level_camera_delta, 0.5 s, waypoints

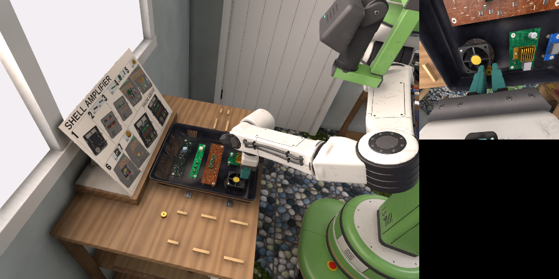R 169 726 543, 0 100 0, 16 0 99, 17. Base. Camera 778, 5 72 69, 100 -7 0

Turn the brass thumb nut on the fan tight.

R501499500500512500515 B500500500
